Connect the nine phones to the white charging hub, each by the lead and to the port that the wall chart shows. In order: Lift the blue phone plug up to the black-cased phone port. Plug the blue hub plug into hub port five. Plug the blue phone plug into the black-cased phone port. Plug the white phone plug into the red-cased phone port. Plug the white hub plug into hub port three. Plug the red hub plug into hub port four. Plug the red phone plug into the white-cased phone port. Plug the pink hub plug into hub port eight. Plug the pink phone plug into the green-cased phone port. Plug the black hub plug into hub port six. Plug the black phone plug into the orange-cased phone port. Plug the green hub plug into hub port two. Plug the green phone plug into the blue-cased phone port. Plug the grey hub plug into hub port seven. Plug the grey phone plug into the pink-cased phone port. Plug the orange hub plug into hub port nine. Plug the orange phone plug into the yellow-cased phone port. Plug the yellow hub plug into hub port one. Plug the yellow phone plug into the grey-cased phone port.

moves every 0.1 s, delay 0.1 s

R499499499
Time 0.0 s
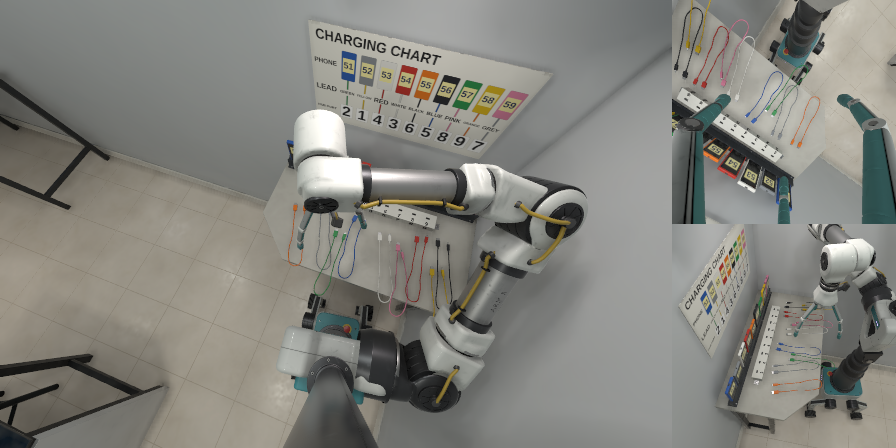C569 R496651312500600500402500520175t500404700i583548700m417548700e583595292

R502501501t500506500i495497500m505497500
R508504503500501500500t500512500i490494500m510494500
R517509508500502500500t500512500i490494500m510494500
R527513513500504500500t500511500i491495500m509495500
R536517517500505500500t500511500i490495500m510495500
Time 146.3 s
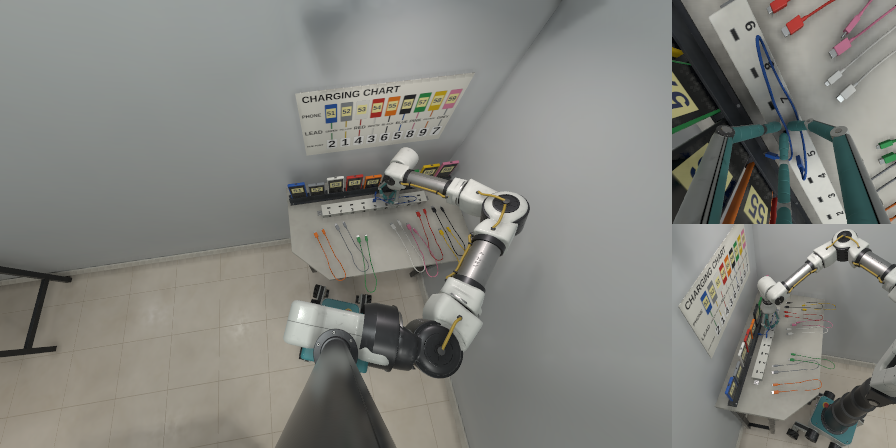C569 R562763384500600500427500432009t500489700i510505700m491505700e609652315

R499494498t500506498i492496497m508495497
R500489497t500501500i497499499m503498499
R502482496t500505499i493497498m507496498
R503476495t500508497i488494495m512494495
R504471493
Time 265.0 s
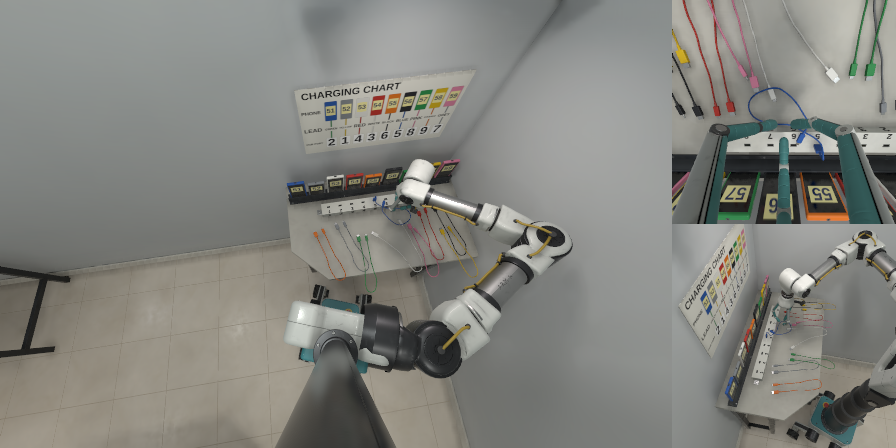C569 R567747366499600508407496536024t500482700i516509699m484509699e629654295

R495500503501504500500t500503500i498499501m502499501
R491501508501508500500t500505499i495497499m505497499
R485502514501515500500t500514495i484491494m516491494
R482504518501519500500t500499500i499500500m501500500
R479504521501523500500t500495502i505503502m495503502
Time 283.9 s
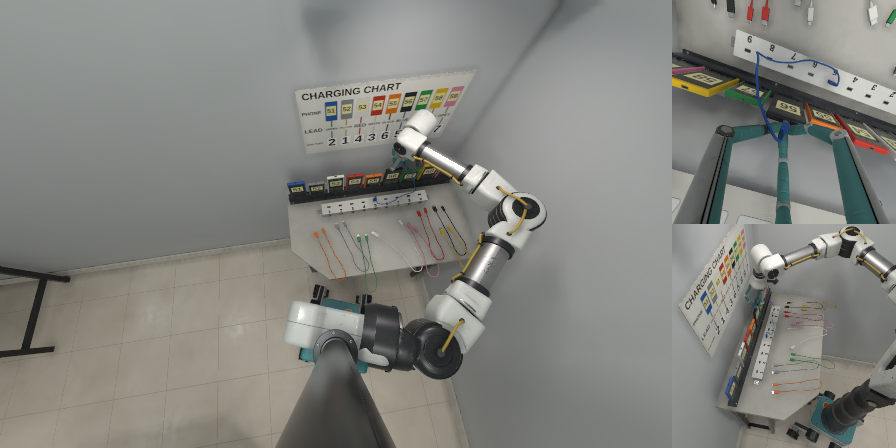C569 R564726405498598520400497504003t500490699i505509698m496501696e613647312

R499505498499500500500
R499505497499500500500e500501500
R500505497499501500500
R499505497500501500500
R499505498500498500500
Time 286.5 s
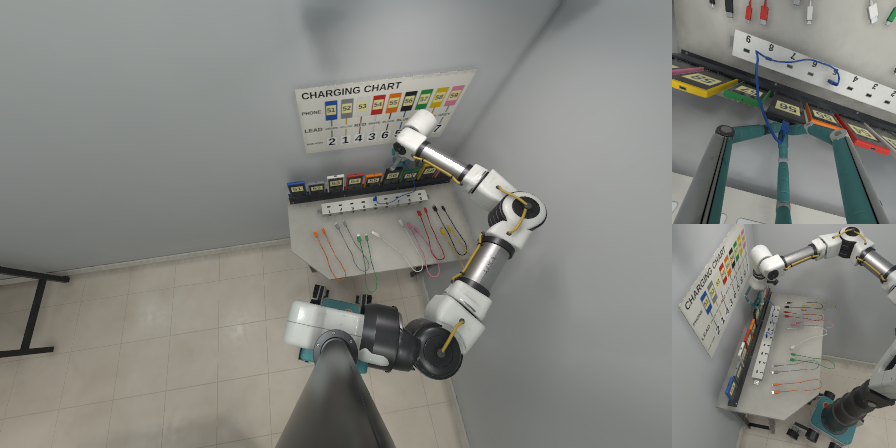C569 R564726405497598519400497504003t500490698i505509698m496501696e613646312

R499507497499500499500
hold
R499507498500500500500
R499507499500501500500
R499507499500500500500
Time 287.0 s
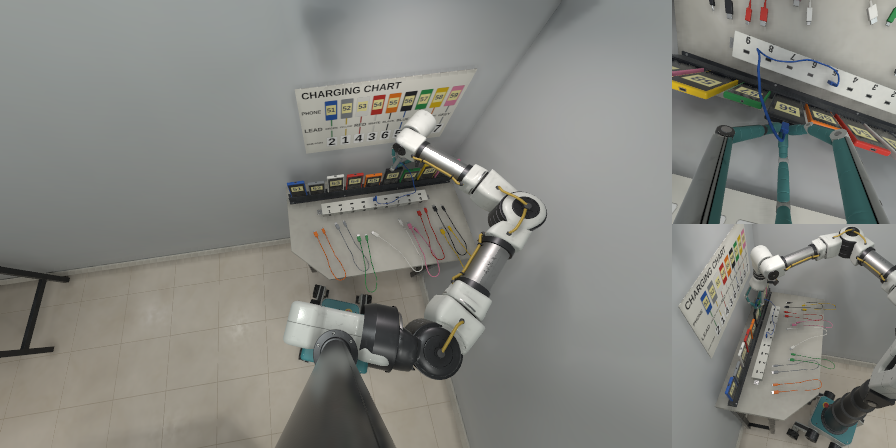C569 R564726404498598520400497504003t500490698i505509698m497501695e613646312

R499507499499498500500
R499507499499499500500
hold
hold
hold
hold
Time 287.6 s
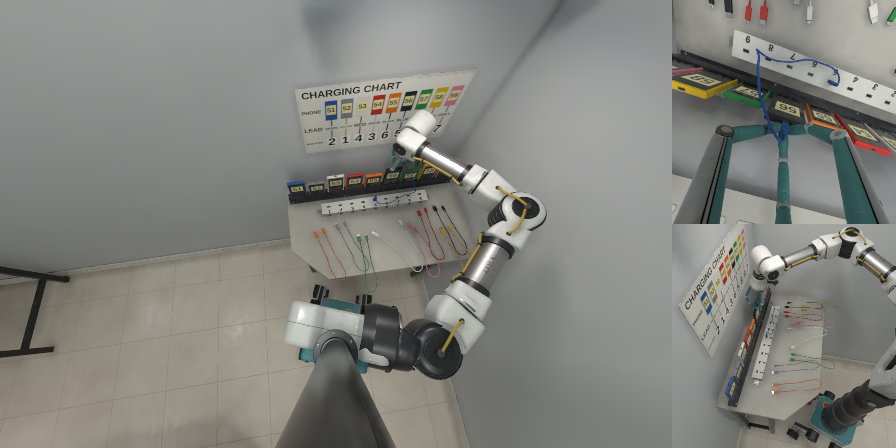C569 R564726405498598519400497504003t500490698i505509698m497501695e613646312

R499507498499502500500
R499507499499504500500
R499507499499502499500
R499507500500499499500e499500501
R499507499500499499500
R499507499500501500500
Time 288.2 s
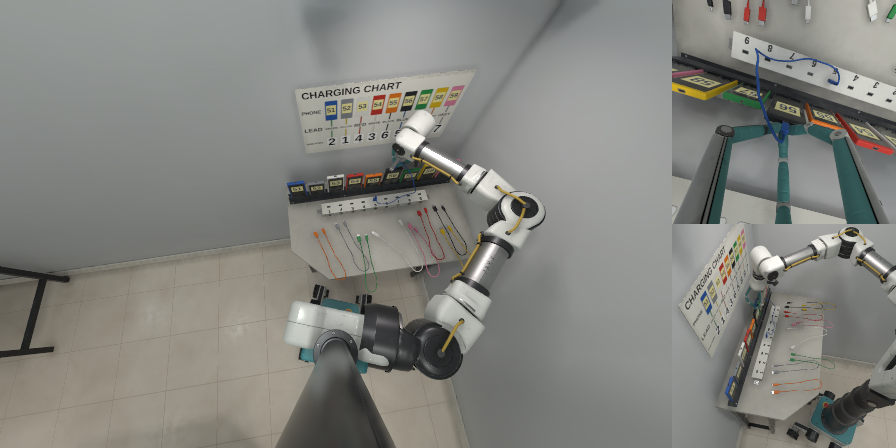C569 R564727405498598519400497506003t500490698i505509698m497501695e612647312

R499508498
R500508498499500500500
hold
hold
hold
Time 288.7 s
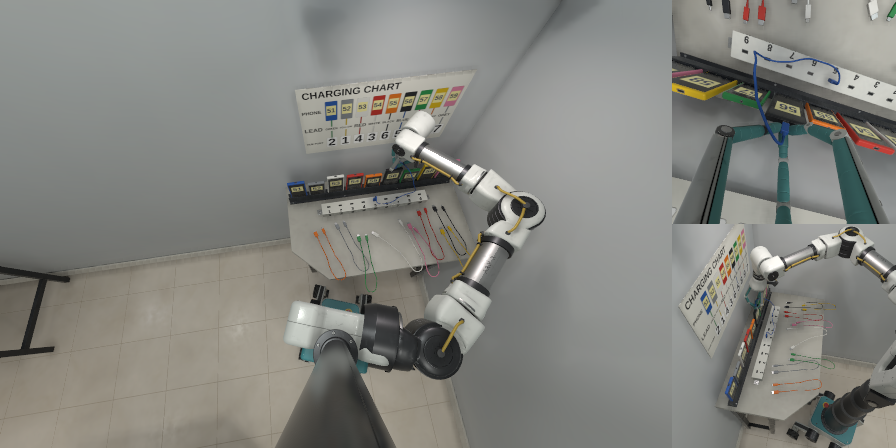C569 R564728405498598520400497506002t500490698i504509698m497501695e612646312

R499505498499501500500
R499503497499503500500
R499501498499504500500i492478494m508498498
R499500498500504499500t500512496i491489496m506498499
Rt500504499i498494499m502499500
Rt500499500i500500499m499500499
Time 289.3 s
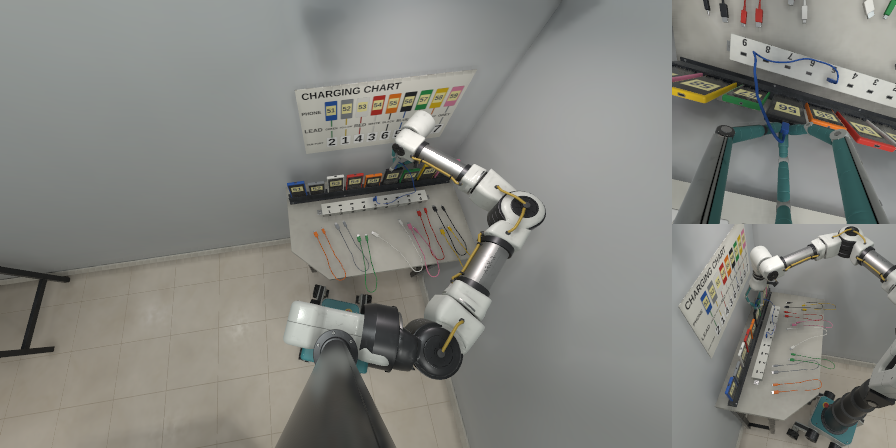C569 R564727404499598519401497510003t500490698i505509698m497501696e612646312

Rt500498500i501500500
Rt500498500i502500500m498501500
Rm499501500
R498498499500501500500m499501500
R498498499499503501500
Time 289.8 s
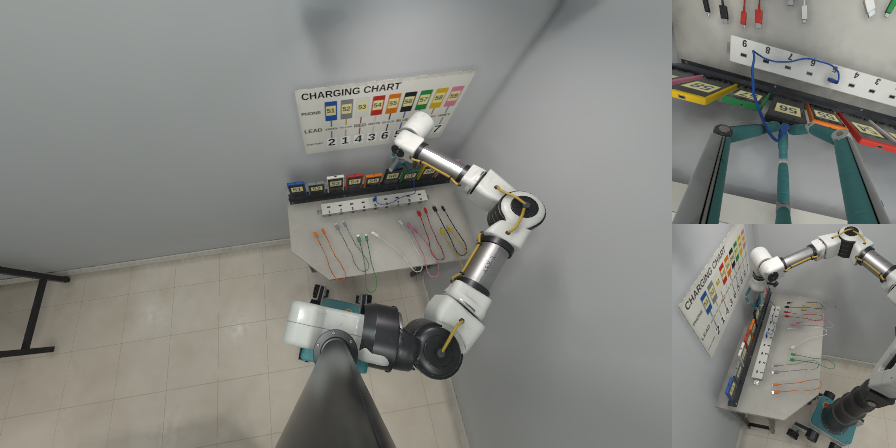C569 R564728404500598519401497511008t500487699i506510698m495501696e612646312

R498497499498506501500
R498496499497509502500
R499495499496511502500t500501499
R499495499496512502500
R499495499496512502500
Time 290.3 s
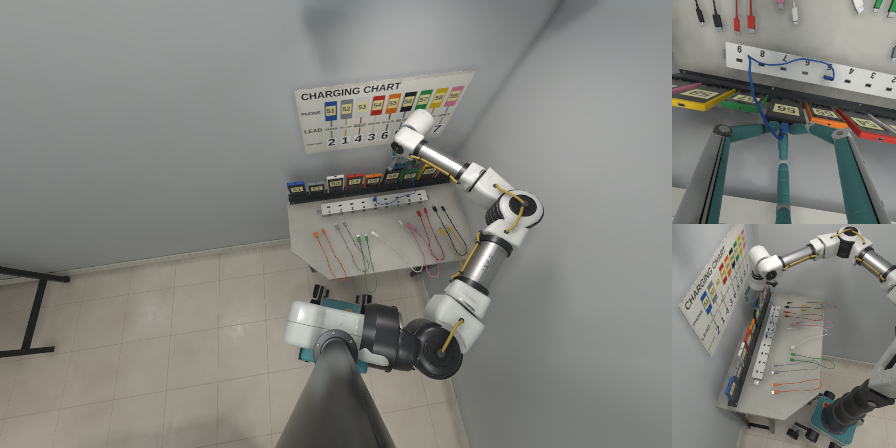C569 R564727404499599516402496520008t500487699i507510698m494502696e611646313

R499496499496511502500
R499496498496509501500
hold
hold
R499498499500501500500
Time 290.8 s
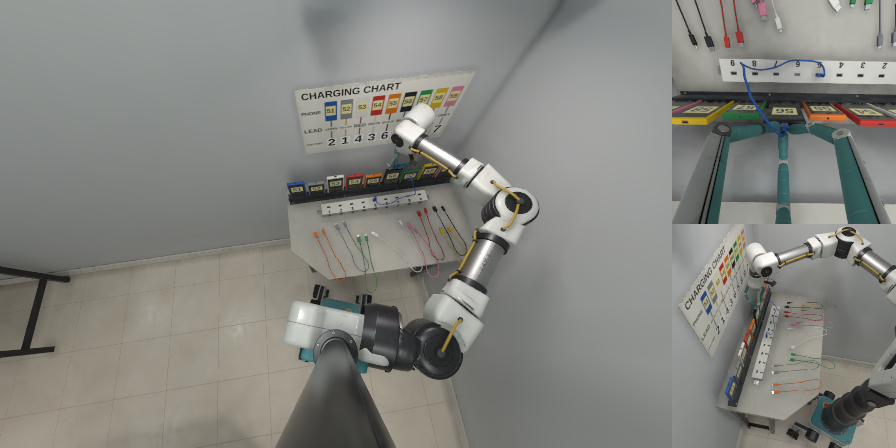C569 R564726403499599510406495535008t500487698i507510698m494502696e608645314

hold
hold
hold
hold
R498499499500495500500t500501500
R498499499500490500500
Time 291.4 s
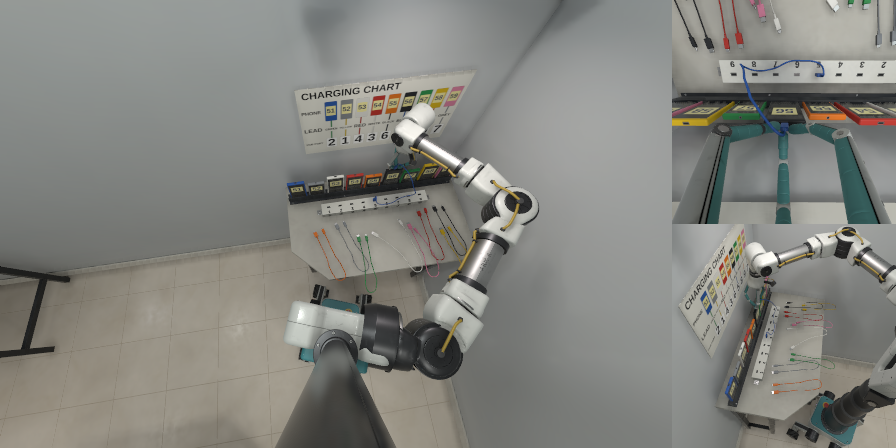C569 R564726403499599510406495535008t500487698i507510698m494502696e608645314

R499499499500486500500
R499499499500486500500
R499499499500486500500e500500500
R499498499500486500500t500500501
R499498499
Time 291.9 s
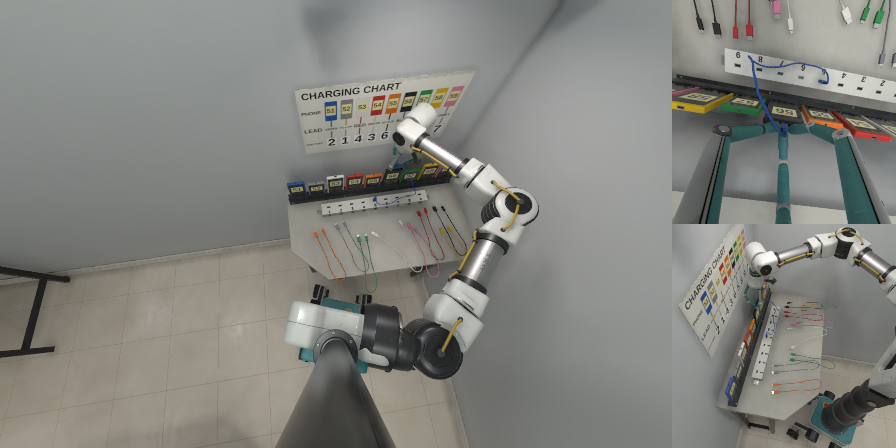C569 R564726403496599510402495517008t500488698i507510698m494502696e609646314

R499499498500495500500
Rt500500499
R498499499
hold
hold
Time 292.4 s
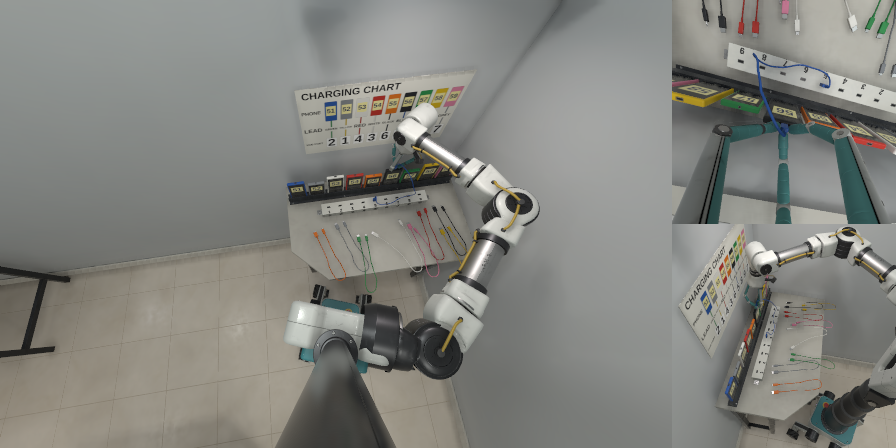C569 R564726403496599509401495510008t500487698i507510698m494502696e609646314

Rt500502501i501494501m498503504
hold
Rt500498501i504498501m499501503
Rm503498500
Rm504497500
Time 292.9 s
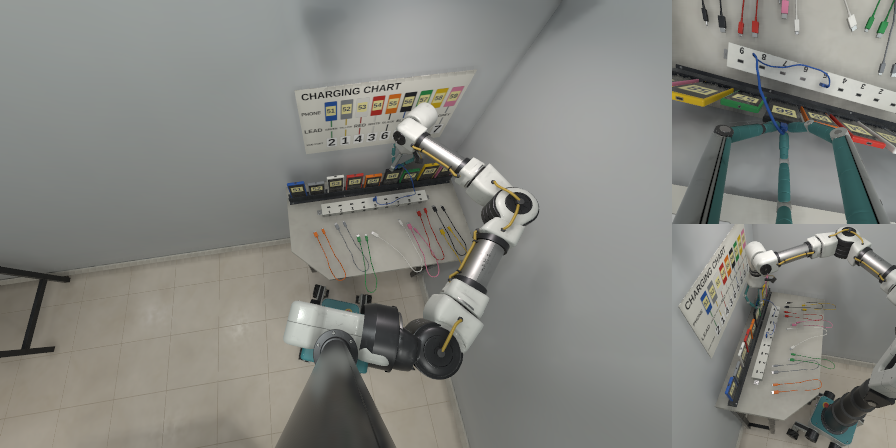C569 R564726403496599509401495510011t500486700i510507700m492504700e609646314

Rm504498500
Rt500503499i497497499m502499499
Rt500508497i491494496m507496496
Rt500512496i485491494m512493494
Rt500512496i485490494m513493494
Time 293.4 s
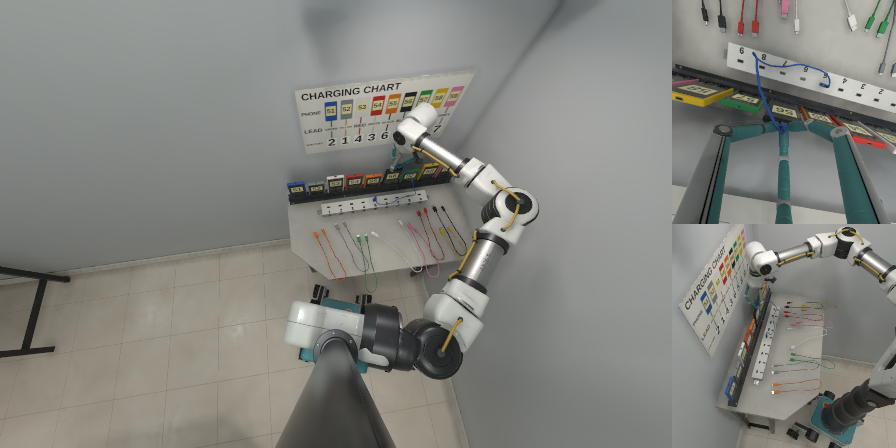C569 R564726403496599509401495510005t500487699i509507699m498501698e609646314

hold
Rt500512496i489489495m511494495
hold
R499498500
R499498501
hold
R498498501i490488494
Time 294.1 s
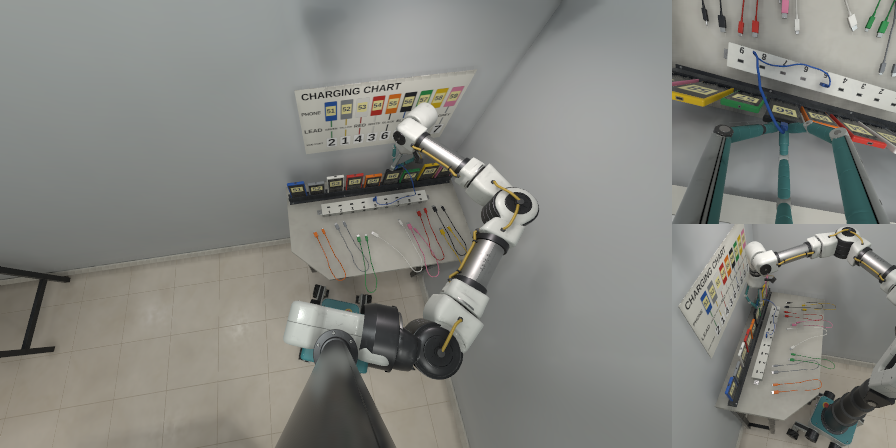C569 R564726403496599509401495510003t500488699i507507699m499501698e609646314

hold
hold
hold
R499498499500501500500
R498499500500502500500
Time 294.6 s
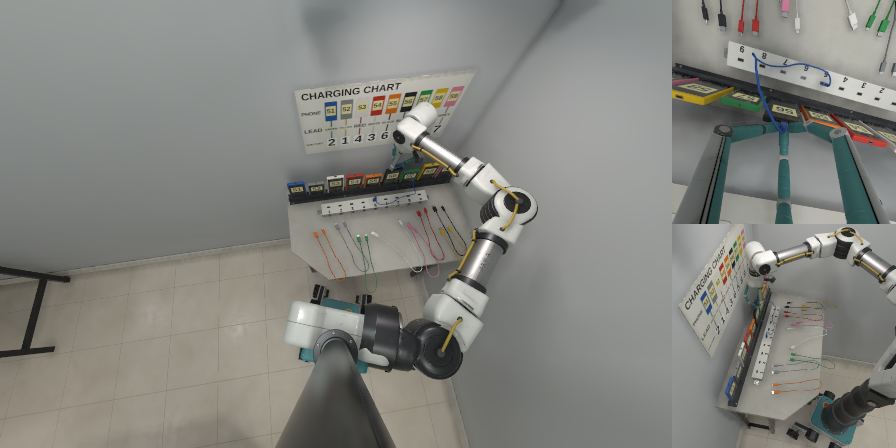C569 R564726404496599509401495510002t500488699i507506698m499501698e608646315

R498499501i490487494m510494495
R498499501500503499500
R498499501500503499500
R498499501501503500500
hold
